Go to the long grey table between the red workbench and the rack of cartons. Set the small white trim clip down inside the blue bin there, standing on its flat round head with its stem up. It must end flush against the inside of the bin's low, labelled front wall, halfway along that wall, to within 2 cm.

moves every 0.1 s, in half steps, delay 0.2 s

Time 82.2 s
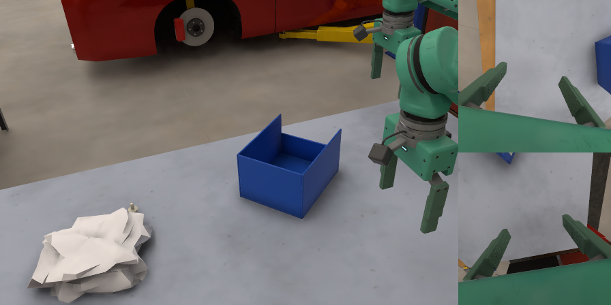C534 R583627496500600500471500596104e671593477 L562629394500600500470500595104e652591375

hold
B500499503
B502496511
B503492523
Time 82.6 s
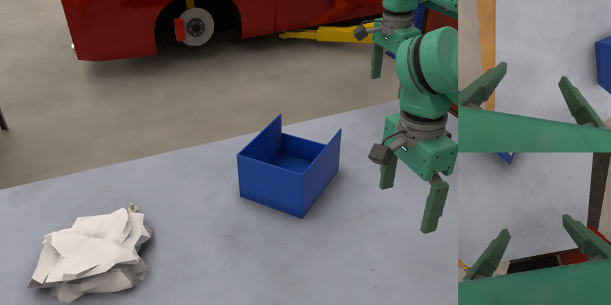C534 R583627496500600500471500596104e671593477 L562629394500600500470500595104e652591375

B505488535
B507485546
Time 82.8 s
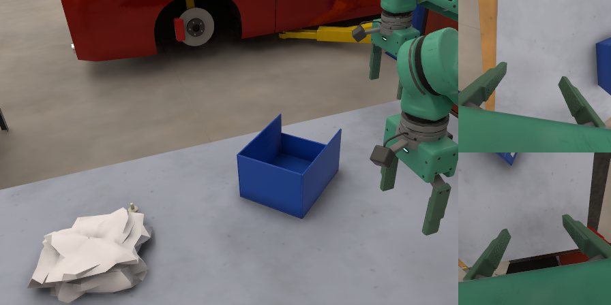C534 R580627494500600500468500595104e669593478 L562629392500600500467500595104e652591376

B509482555
B510479563
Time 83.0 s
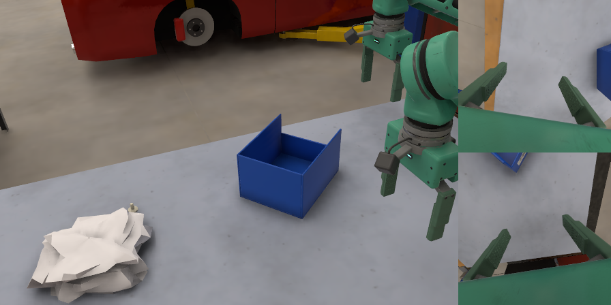C534 R574627490500600500462500593104e663593480 L562629387500600500461500592104e653591377

B511476571
B512474576
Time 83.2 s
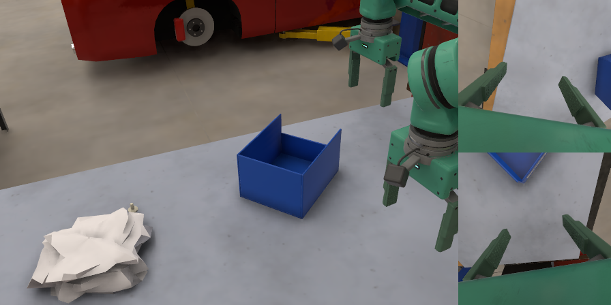C534 R565627484500600500454500589104e655593482 L563629380500600500453500588104e654591378

B512474579
B513473583
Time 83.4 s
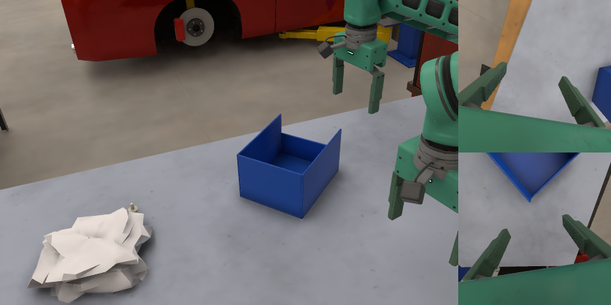C534 R555627476500600500445500583104e645593483 L564629373500600501444499583104e655591380

B513472584
B513472583
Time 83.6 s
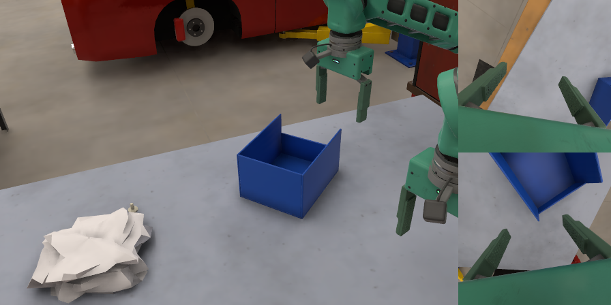C534 R544627463500600500433500574104e634593484 L568629362500600501432499574104e656591383

B513474579
B512476573
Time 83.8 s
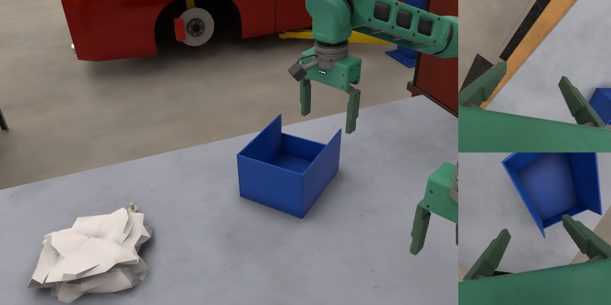C534 R537627455500600500426500568104e622593483 L570629356500600501426499567104e657591385

B511478568
B509480559
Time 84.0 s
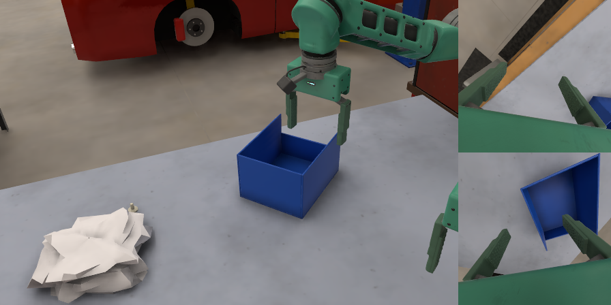C534 R529627441500600500418500557104e612593481 L575629347500600500418499557104e657591387

B507483550
B506486541
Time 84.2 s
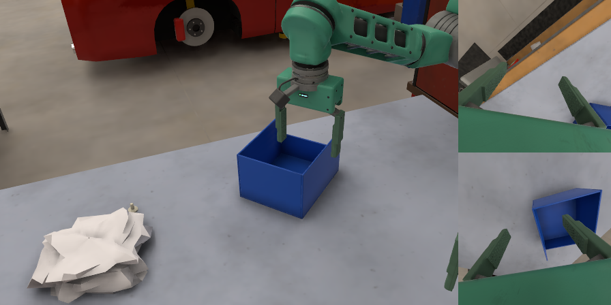C534 R526627434500600500415500552104e605593478 L578629344500600500414499551104e658591389

B504491529
B503494517
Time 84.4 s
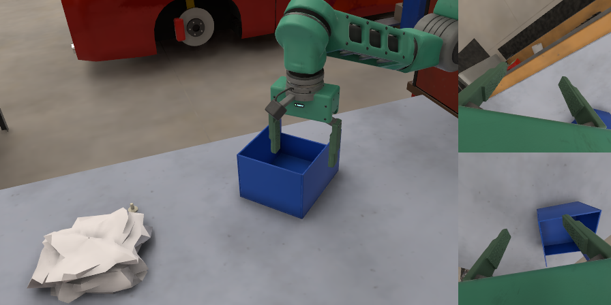C534 R524627427500600500412500547104e599593476 L581629340500600500411499546104e658591391

hold
hold
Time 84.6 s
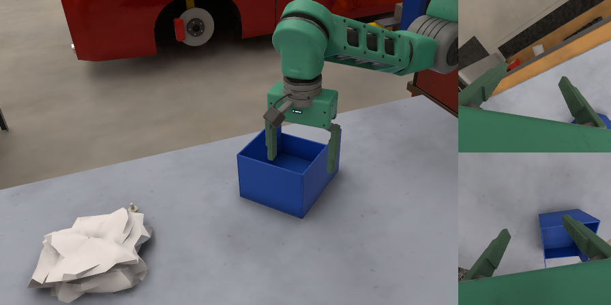C534 R523627423500600500410500544104e597593475 L583629338500600500410500543104e658591391

hold
hold
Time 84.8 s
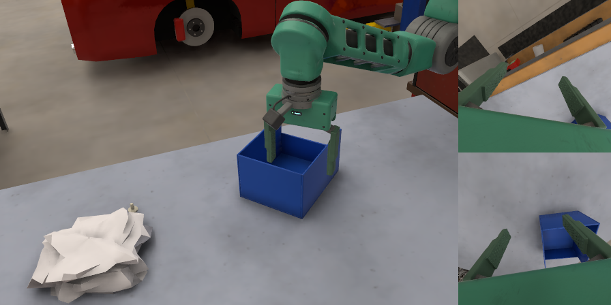C534 R523627424500600500410500544104e596593475 L583629338500600500410500543104e657591391

hold
R479506505500500500460
